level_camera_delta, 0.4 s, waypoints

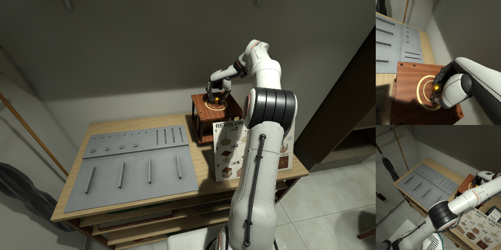R 162 485 746, 2 100 1, -89 1 45, 25, tips 21 43 176, 34 89 179, 9 89 178, -14 57 94, -31 55 85. Base. Camera 1568, 0 67 74, 100 0 0

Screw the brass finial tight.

R501501499498480501483t501507499i499493499m500495499r500500497l501500498 B500500500
